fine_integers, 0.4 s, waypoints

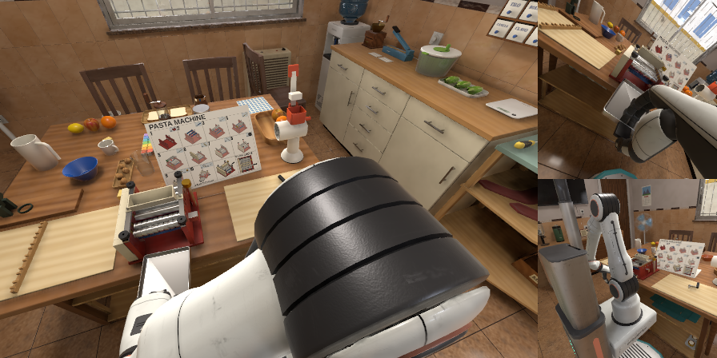R 219 362 49, 11 1 -99, 99 -6 11, 32, tips 22 39 176, 34 92 179, 9 92 177, -15 61 79, -31 60 72. Base. Head -18 46. Camera 16 133 725, 66 -21 -72, -30 -95 0
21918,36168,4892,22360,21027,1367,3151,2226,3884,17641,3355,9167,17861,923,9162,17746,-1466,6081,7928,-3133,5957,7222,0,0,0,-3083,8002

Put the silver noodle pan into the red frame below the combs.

22896,36076,4882,22365,21107,1482,1660,2564,7582,16343,3034,6939,17135,825,7441,16943,-1419,6055,7963,-3066,5948,7222,12,3,-4,-3063,8005
